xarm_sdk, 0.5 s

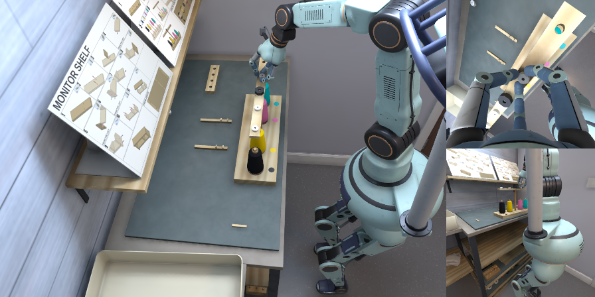R 370 -265 1138, 36 -3 -93, -93 6 -36, 17, tips 0 -12 144, 17 6 145, -18 7 145. Base. Camera 366 767 2053, 10 -61 -79, -100 -7 -8
arm.set_servo_cartesian([369.6, -265.1, 1138.2, -159.0, -0.5, -94.0])
arm.set_gripper_position(101)
arm.move_thumb(0.0, -12.2, 143.8)
arm.move_index(16.8, 5.9, 145.4)
arm.move_middle(-18.2, 6.7, 145.3)
base.move(0.0, 0.0, 0.0)

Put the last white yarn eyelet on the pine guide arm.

arm.set_servo_cartesian([370.1, -264.5, 1165.5, -159.0, -0.5, -93.5])
arm.set_gripper_position(220)
arm.move_thumb(0.0, -26.4, 146.8)
arm.move_index(23.3, 12.8, 146.3)
arm.move_middle(-22.7, 13.2, 146.2)
base.move(-0.1, 0.0, 0.0)
